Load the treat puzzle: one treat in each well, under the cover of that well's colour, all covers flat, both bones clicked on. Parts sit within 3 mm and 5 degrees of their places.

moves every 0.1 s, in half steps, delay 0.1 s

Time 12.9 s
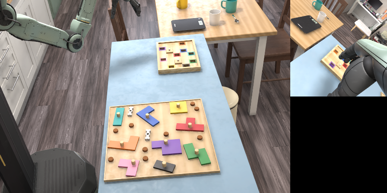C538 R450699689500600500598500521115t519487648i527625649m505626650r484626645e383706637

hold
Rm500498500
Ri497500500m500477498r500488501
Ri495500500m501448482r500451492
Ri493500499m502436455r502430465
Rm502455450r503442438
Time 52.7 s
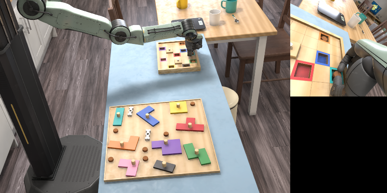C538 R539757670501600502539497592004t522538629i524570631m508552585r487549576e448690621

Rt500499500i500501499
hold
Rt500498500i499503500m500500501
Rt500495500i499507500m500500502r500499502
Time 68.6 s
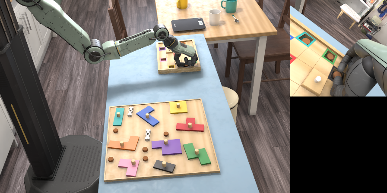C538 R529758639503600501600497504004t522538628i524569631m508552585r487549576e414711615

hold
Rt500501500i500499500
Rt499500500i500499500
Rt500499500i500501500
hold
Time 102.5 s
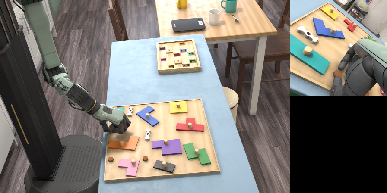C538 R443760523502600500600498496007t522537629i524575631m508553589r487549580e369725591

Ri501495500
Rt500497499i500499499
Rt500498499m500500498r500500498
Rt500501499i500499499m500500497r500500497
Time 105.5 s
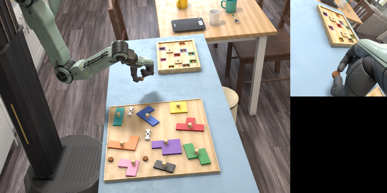C538 R475742602501600500561499579004t522539629i524570631m508553585r487549575e386723596

R541500599502466500500
R541500599504466500500
R541500597504466498500
R543500597502468498500
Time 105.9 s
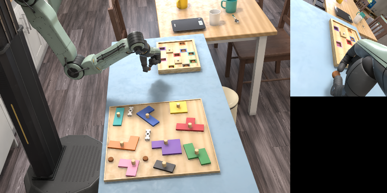C538 R483742621500600501542499591004t522539629i524570631m508553585r487549575e398719600

R543500597502468500500
R541502597502466500500
R540508593502468498500
R538514589502470498500
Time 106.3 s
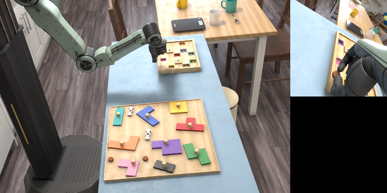C538 R493743645500600501514499599004t522539629i524570631m508553585r487549575e412713607

R533526577502474500500
R526540564502478500500
R518546545502484498500
R510540523
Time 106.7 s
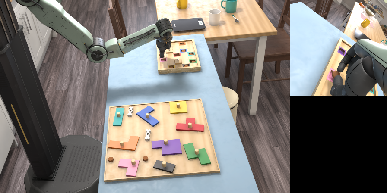C538 R498750658499600501498499600004t522539628i524570631m508553585r487549575e421706613

R503528508502498498500
R500512502
hold
hold
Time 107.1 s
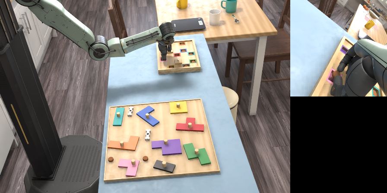C538 R499754660500600502496498600004t522539628i524570631m508553585r487549575e421706614

R502508500
R502514500
R502516500
R500512500
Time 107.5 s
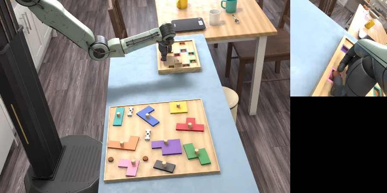C538 R499756660500600502496498600004t522539628i524570631m508553585r487549575e421706614

R500506500
R500502500
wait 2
Rt500501500
Rt500501500i500499500
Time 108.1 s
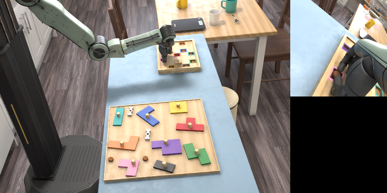C538 R499758660500600502496498600004t522539629i524570631m508553585r487549575e421706614

Rt500499500i500501500
hold
Rt500498500i500502500
Rt500495500i499506500m500500502r500500502
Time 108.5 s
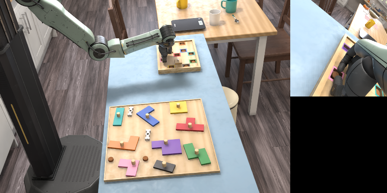C538 R499758660500600502496498600005t522538629i524571631m508553585r487549575e421706614

Rt500493501i499509500m500500503r500500503
Rt500496500r500500503
Rt500499500m500500503r500500502
Rr500500502
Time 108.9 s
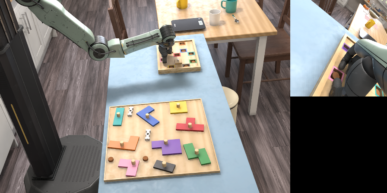C538 R499758660500600502496498600015t522532629i523580631m508552589r487549579e421706614

hold
hold
R500480498
R499460492500502500500
R495448470500510500500
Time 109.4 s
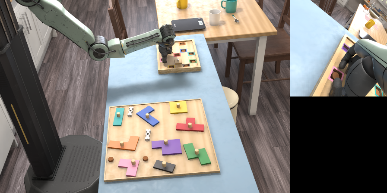C538 R499753659500600502497498600014t522533629i523580631m508552589r487549580e421706613

R491446445500518500500
R487458423500524500500
R486474405500530502500
R485490397500534502500
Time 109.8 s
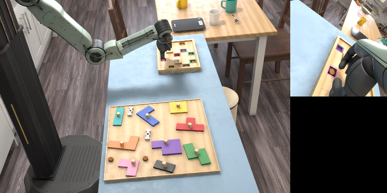C538 R497744646501600502512498599014t522533629i523580631m508552589r487549580e414711606

R485498395500536502500
R485500393500536502500
R484500391498536500500
R484502391498536500500
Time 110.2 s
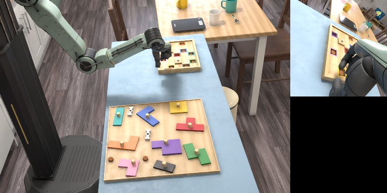C538 R494743623501600503539497592015t522533629i523580631m508552589r487549580e405716598

R484502391498536502500
R484502391498536502500
R484502391498536500500
R485500393498536500500
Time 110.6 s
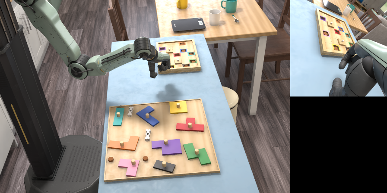C538 R491744598502600502563497578015t522533629i523580631m508552589r487549580e397719592

R485500393498536500500
R484502391498536500500
R484502391498536502500
R484500391498536502500
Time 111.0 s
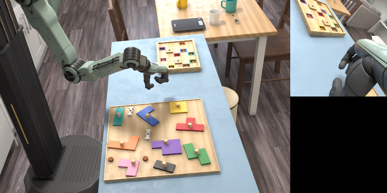C538 R487744574502600502582497558015t522533629i523580631m508552589r487549580e393720586

R485500393498536500500
R485500393498536500500
R486500391498536500500
R486500391498536500500
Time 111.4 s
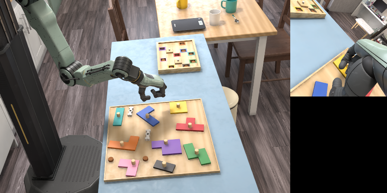C538 R484743547502600502595497530015t522533629i523580631m508552589r487549580e391719580

R485500393498536500500
R485500393498536500500
R485500393498536500500
R484500391498536500500
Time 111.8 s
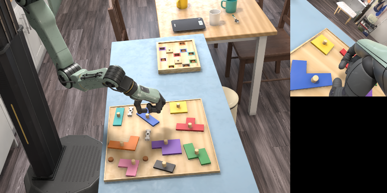C538 R481743526502600501600498506015t522533629i523580631m508552589r487549580e392717573

R486500391498536500500
R485502393496538500500
R485504395496536500500
R487510401498534500500
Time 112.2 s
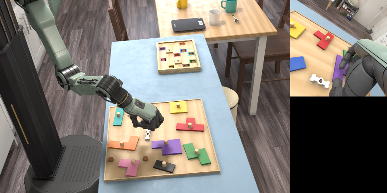C538 R478744502502600500598498478015t522533629i523580631m508552589r487549580e393713565

R488518409498532500500
R489534421498526500500
R493546438498520500500
R495546462496514500500
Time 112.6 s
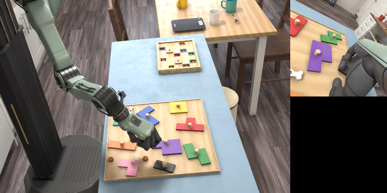C538 R475749483502600501590499457015t522533629i523580631m508552589r487549580e394710558

R499538486
R500522498
hold
hold
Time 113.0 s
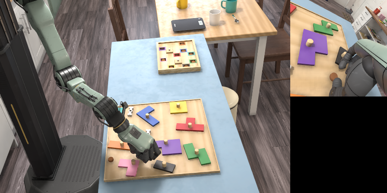C538 R475756480502600499589498454015t522533629i523580631m508552589r487549580e394710559

hold
R502510500
R502518500
R502518500
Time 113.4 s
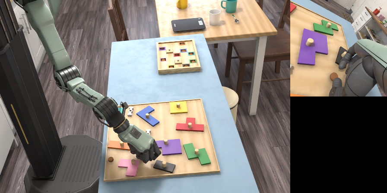C538 R475758479502600499589498454015t522533629i523580631m508552589r487549580e394710559

R500516502
hold
hold
hold
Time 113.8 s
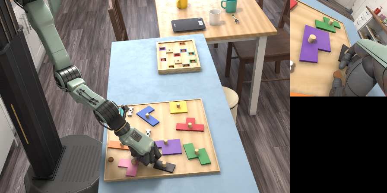C538 R475760480502600499589498454015t522533629i523580631m508552589r487549580e394710559

R500500500
Rt500502500i500498500
Rt500505500i500495500
Ri500495500
Ri501494500
Ri501494500
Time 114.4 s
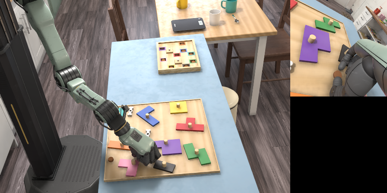C538 R475760480502600499589498454008t522537629i523575631m508552589r487549580e394710559

Rt500501500i501494500
Rt500498499i500499499
Rt501499499i500500499m500500498r500500498
Rt501501499i500498499m500500497r500500497
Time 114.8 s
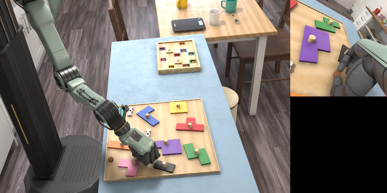C538 R475760480502600499589498454007t522536629i524571631m508552589r487549580e394710559

Rm500500497r500500497
Rm500500498r500500498
Rm500500498
Rr500500499
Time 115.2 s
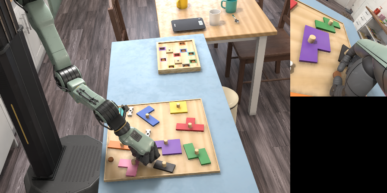C538 R475760480502600499589498454005t523537628i524571631m508553585r487549576e394710559

hold
R500498500
R500482500
R500462502
R503444514t499502500i500498499
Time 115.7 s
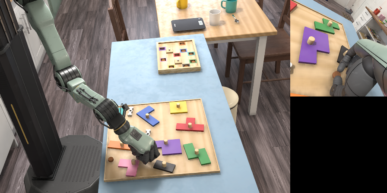C538 R475756480502600499589498454005t523537628i524570631m508553585r487549576e394710559

R509432531502496500500
R515442557502492500500t500502500
R519460579500490502500
R522476592500488502500
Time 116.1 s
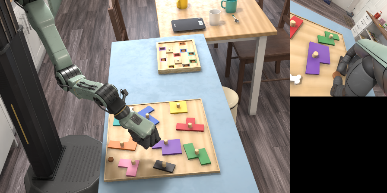C538 R478744491502600498591498458004t522538629i524570631m508553585r487549576e394712564

R525488598502486500500
R525496600502486500500
R525500602502486500500
R525502604502486500500
